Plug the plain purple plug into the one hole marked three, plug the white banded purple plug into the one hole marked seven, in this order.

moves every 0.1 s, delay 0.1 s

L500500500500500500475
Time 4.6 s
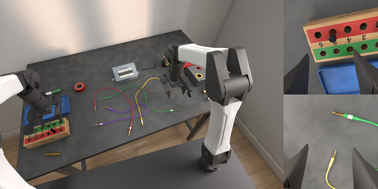C554 R546656360501600500404501473075 L401656320501600501404501473075

L501498501499505501500
L503495502497512502500
L509492506495521505500
L518492511494530508500
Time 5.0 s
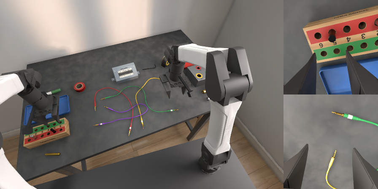C554 R546656360501600500404501473075 L401655320500600499402499481050

L527494514493536509500
L532496515492539510500
L536497517491540510500
L538499519491540511500
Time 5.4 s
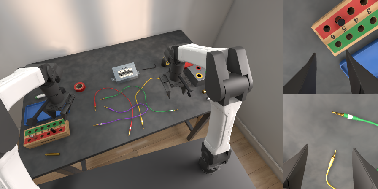C554 R546656360501600500404501473075 L410652325488599494403489522050

L539500519491539511500
L541501519491540511500
L542502519491540511500
L542503520491540511500
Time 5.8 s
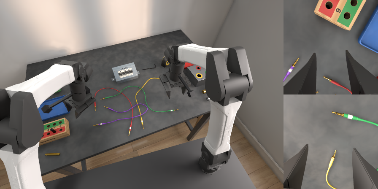C554 R546656360501600500404501473075 L423652331473596494425483564050

L542504521491540511500
L542505521491540511500
L542506521492540511500
L542508522493540510500
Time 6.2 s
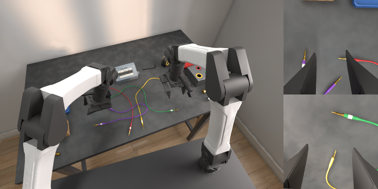C554 R546656360501600500404501473075 L437653339460592500464484592050

L541510522493540510500
L539513520492540511500
L533511516493537511500
L528505514495534510500
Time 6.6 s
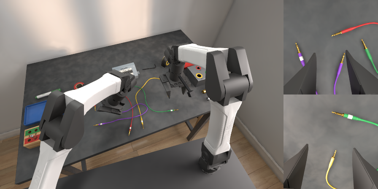C554 R546656360501600500404501473075 L450656345453587513510491599050

L520504510496528508500
L512507504496522507500
L506504502497515505500
hold
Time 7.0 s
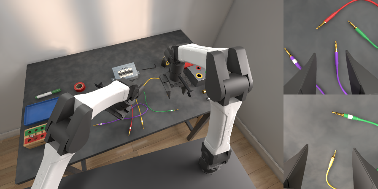C554 R546656360501600500404501473075 L456659348451584522540499591050

hold
hold
L503492502502502500472
L505502504503500500500
L507512506503499500500
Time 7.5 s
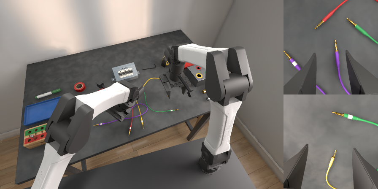C554 R546656360501600500404501473075 L457660348451584523544501590050

L508522507502498500500
L508529507502498500500
L506530504
L504528502
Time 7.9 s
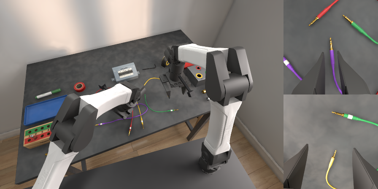C554 R546656360501600500404501473075 L459665350452584524542498591022

L502524499500500502500
L499521496498500502500
L498516495
hold
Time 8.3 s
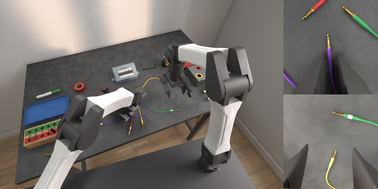C554 R546656360501600500404501473075 L459671351451584524542499591022

hold
L498515495498500502478
hold
L499515497
hold
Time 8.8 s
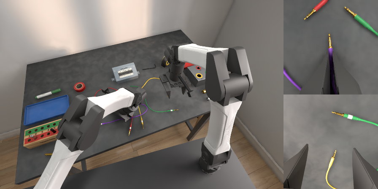C554 R546656360501600500404501473075 L459671350450583524542500591006

L500511499499500499500
L501489506500499494500
L505464515503499487500
L510448531508497474500
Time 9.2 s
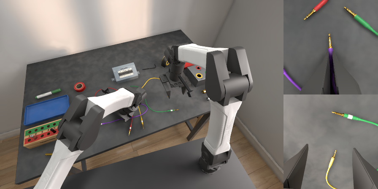C554 R546656360501600500404501473075 L458671350451584523542500591006

L516438547515495463500
L518440555518493456500
L518448555517493455500
L516458553515494456500
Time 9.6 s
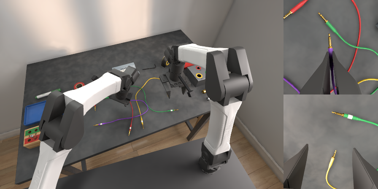C554 R546656360501600500404501473075 L463656363485593532530474592006

L515467552513494457500
L513483551510494458500
L512495551508494459500
L510505549507493460500
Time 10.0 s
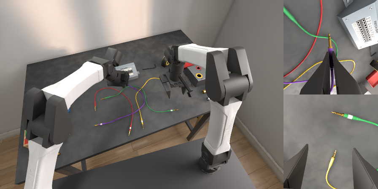C554 R546656360501600500404501473075 L468649379527586543505454589006

L507512545506493461500
L505513541506494463500
L504512536506494467500
L502508530505496474500
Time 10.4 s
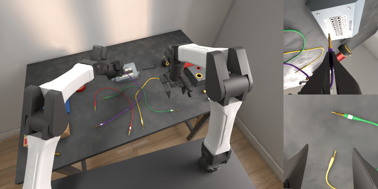C554 R546656360501600500404501473075 L471649395558561554476449583006

L501503525505498482500
L500503516503499489500
hold
hold
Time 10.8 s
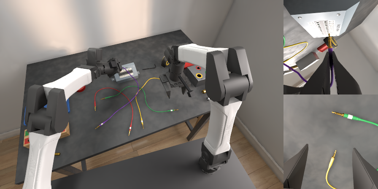C554 R546656360501600500404501473075 L472650402567546559464451579006

hold
L499499505
hold
hold
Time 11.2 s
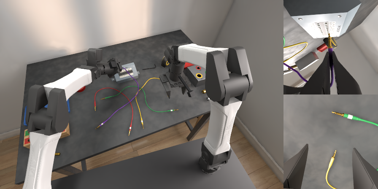C554 R546656360501600500404501473075 L472650403567546559464451579006

hold
hold
hold
hold
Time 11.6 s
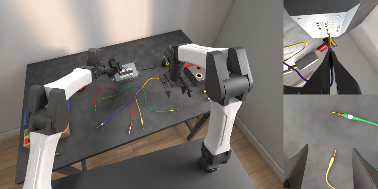C554 R546656360501600500404501473075 L472650403567546559464451579006

hold
hold
hold
L503511499500501499500
L506520497499501500500
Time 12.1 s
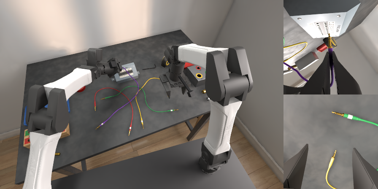C554 R546656360501600500404501473075 L472650403567546559464451579006

L507519500500501499500
L508513504501502499500
L507512505501502499500
L505511505501502499500
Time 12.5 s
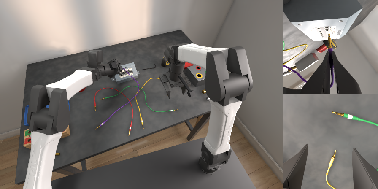C554 R546656360501600500404501473075 L473652403567544559464450579006

L504508504
hold
hold
hold
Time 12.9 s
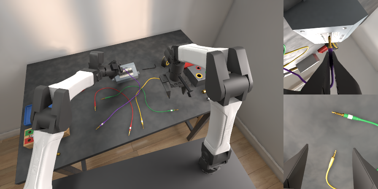C554 R546656360501600500404501473075 L473655404568544559464450579006

L500514500498500502500
L496526498495498504500
L489538496492497506500
L482550493489495506500
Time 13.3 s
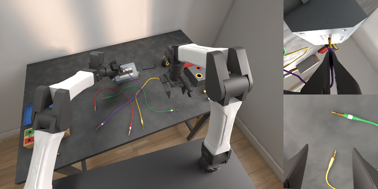C554 R546656360501600500404501473075 L473656404567545559465450579006

L478563489486494507500
L471575486483492508500
L464587483480490510500
L457596477476489511500
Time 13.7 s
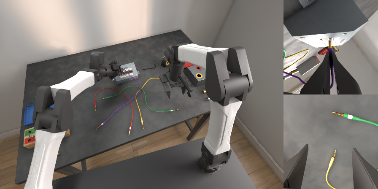C554 R546656360501600500404501473075 L472658405566546559464450579006

L451608472473488512500
L445620467471486513500
L440628462469485515500
L436636458466483517500
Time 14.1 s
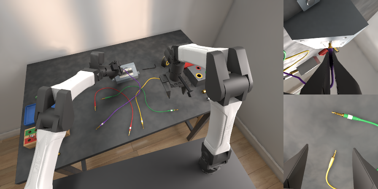C554 R546656361501600500404501473075 L471659406566547558465451580006

L434637454464482518500
L437629454465483517500
L460579471479489510500
L486523488493496503500
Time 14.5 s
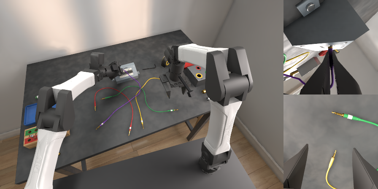C554 R546656361501600500404501473075 L471660406567546558465451579006

L500492494500500500500
L508471498504503498500
L509468499504503498500
L509469499504503498500
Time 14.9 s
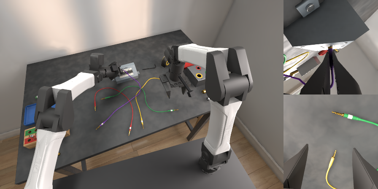C554 R546656360501600500404501473075 L472659406568544559465449578006

hold
hold
R493497498497504500475 L506470500504503498518
R484494495494508501500 L504470499
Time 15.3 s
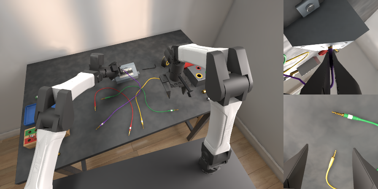C554 R546656360501600500404501473075 L473658406568543559465448578006

R470492491491512501500 L495470494504502499500
R458493487490514502500 L484474486503501500500
R450495484490515502500 L472476473502500501500
R447497484490515502500 L462475462
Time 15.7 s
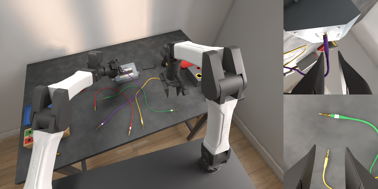C554 R539654357500600492401498485050 L471652404570541559466447578024

R446499484491515502500 L456474454
R446500484491514502500 L455473450500500500500
R446501483491514502500 L456476446496497499500
R446502483491513502500 L456480443492494499540
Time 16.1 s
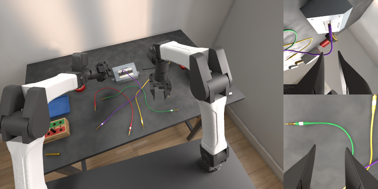C554 R521653352495598483400495502050 L458645391568543559466447578024

R447502483491513502500 L456483443490490500540
R447502483491513502500 L455485444489488500537
R448503483491513501500 L455487444488486500500
R447504483491513501500 L453489443487485500500
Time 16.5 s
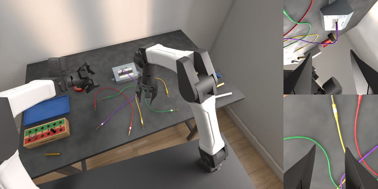C554 R504653346489596474402494518050 L443639372563548561458455579070

R446505485492513502500 L454492443486484500500
R444506486492513503500 L454494442485483500500
R443507485492513504500 L455495441484481500500
R443508484491513503500 L454496441484480500500
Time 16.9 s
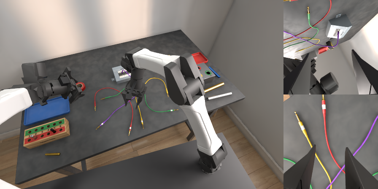C554 R486654341483593468406494534050 L428636354552557564444466576070

R445508482491514503500 L454498441483478499500
R446509483490514502500 L454500442482477499500
R451510484490514502500 L457499449482477500500
R456511486491513502500 L461498458484478501500
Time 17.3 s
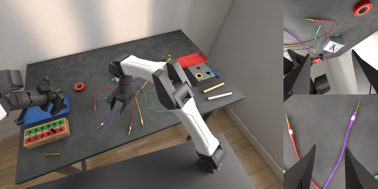C554 R468656336475589463413496549050 L412635336537569562427480565070

R469515487491512501500 L471507470484481500500
R479517489492510500500 L479513481486484499500
R489515491493507500500 L488511491490489499500
L493506498495494500500
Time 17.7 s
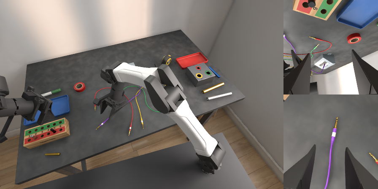C554 R457660332467585459421499561050 L402638324524580554414491551070

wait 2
L496500501
hold
R500507495498500499472
R498508494496501500500
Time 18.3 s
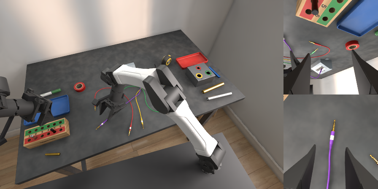C554 R456661331466584458423500563050 L401639323522582552412494547070

R496511492495503500500
R493518489493504501500
R491527486493505500500
R491530486493504500500
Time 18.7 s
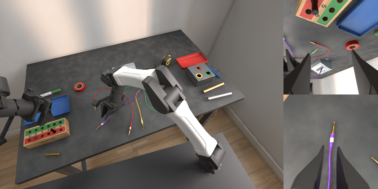C554 R455663330464582456424501565022 L401639323522582552412494547070

R494528489
R496523492
R499519493
R500514494
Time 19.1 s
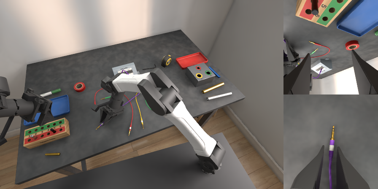C554 R452670328462580454426504568022 L401639323522582552412494547070

R500514494
hold
hold
R500514494498500499478
hold
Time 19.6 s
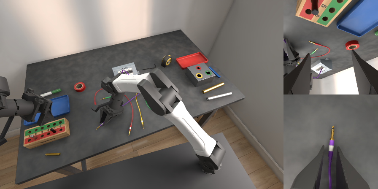C554 R452670328461580454426503568020 L401639323522582552412494547070

R502514492
hold
R504502497499498499500
R505480505503496503500
R506464513508490510500
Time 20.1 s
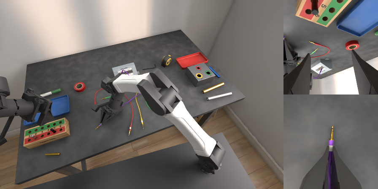C554 R451670328460579454426502568006 L401639323522582552412494547070

R506453521514483519500
R506451529519478526500
R506456533522476529500
R507463532523475529500
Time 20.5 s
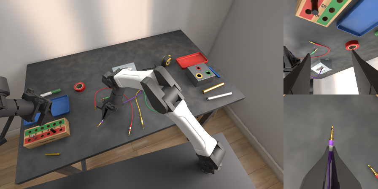C554 R455662332457578455417484553006 L401639323522582552412494547070

R508469531523476528500
R509472531524476527500
R510475532525476526500
R510476532527476525500
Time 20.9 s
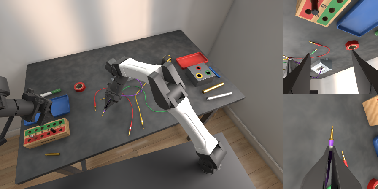C554 R457654342445574461417448520006 L401639323522582552412494547070

R511479533528477524500
R512484532528478523500
R512486532528478522500
R511480534531479522500
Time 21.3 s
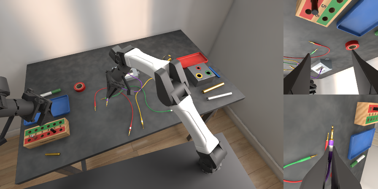C554 R461646353434568468436427477006 L401639323522582552412494547070

R508470538536479523500
R509469538538480523500
R511470537538480521500
R512472536538481520500
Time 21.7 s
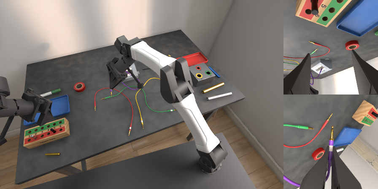C554 R465641364426562474464431437006 L401639323522582552412494547070

R513476534537482519500
R513479534538482518500
R513483533538482516500
R514486534538483515500
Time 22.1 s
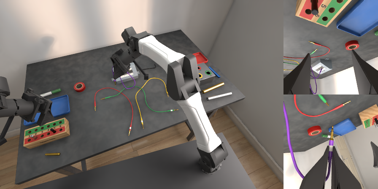C554 R469636376418555482493460409006 L401639323522582552412494547070

R514488535538484514500
R515489536539485514500
R516490537540485513500
R518496539538486512500
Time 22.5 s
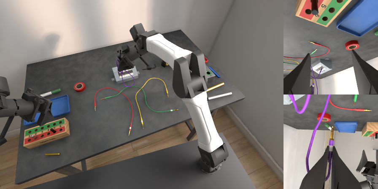C554 R473634387413548488515502401006 L401639323522582552412494547070

R520507543535488510500
R520521540527491508500
R520541529
R517548516
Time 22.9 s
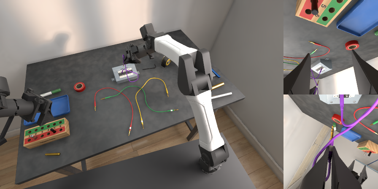C554 R479635401409541494525544414006 L401639323522582552412494547070

R513540505500499501500
R508525500500500501500
hold
hold
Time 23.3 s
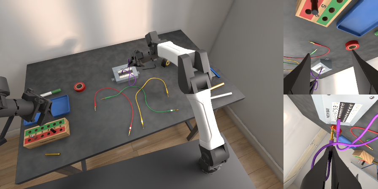C554 R483645405409540495526549417006 L401639323522582552412493547070

hold
hold
R499508500500500500500
R497514500500500499500
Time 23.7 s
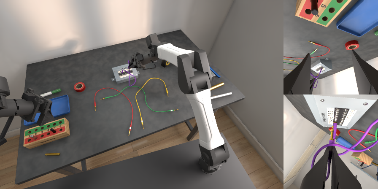C554 R484648405409540495526549417006 L401639323522582552412493547070

R497518502500501498500
R497521503
R496520503500501499500
R495517503
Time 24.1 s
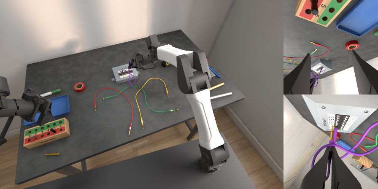C554 R483650406409541496526550417006 L401639323522582552412493547070

R495512502500500499500
hold
hold
hold
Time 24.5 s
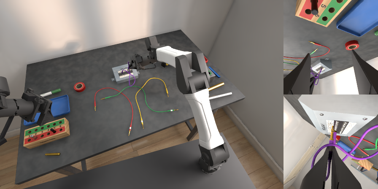C554 R482652406409541497526550418006 L401639323522582552412493547070

R496509493498500499500
R496510486496499499500
R497514484494499498500
R497517485
R497516490
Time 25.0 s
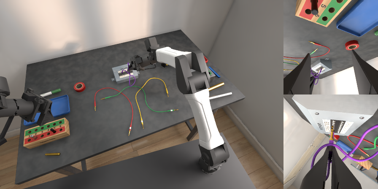C554 R482653405409540495526549417006 L401639323522582552412493547070

R498516492496500497500
R501512500498501497500
R503508506501502497500
R503508507
R502509505
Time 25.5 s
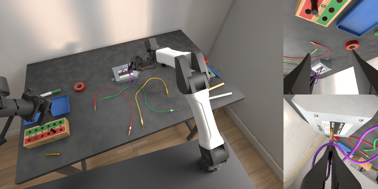C554 R482653406409541497526551418006 L401639323522582552412493547070

hold
R503507504501502498500
hold
R502507503
R502508503
R504511504499502497500
R504516504497502496500
R505524504496503494500
